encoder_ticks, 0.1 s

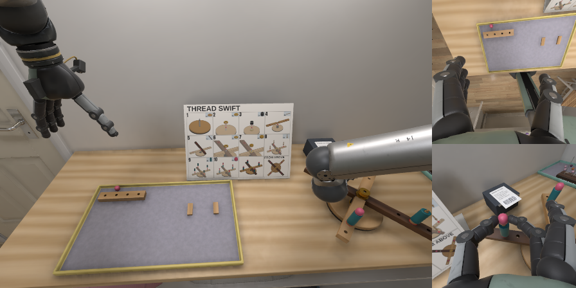R joints 113 30 -138 115 -75 -59 -63, 651 -319 151, 82 -41 -39, -44 -90 1, 13, tips 0 -18 144, 23 78 145, 0 13 146, -23 86 142. L joints -15 143 25 102 -76 49 -142, 471 367 355, 0 0 -100, 0 -100 0, 126, tips 0 76 145, 23 -74 147, 0 -74 147, -23 -74 147. Torso joints 725. Base. Camera 140 10 613, 77 9 -64, 11 -99 0
3335,2390,482,3351,1190,1376,1329,13,0,-18,144,23,78,145,0,13,146,-23,86,142,1878,3680,2332,3213,1184,2610,438,126,0,76,145,23,-74,147,0,-74,147,-23,-74,147,725,0,0,2048

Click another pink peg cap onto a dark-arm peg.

3332,2389,481,3348,1193,1374,1327,1,0,-7,141,23,78,145,0,-2,140,-23,87,141,1878,3680,2332,3213,1185,2610,438,126,0,76,145,23,-74,147,0,-74,147,-23,-74,147,725,0,0,2048
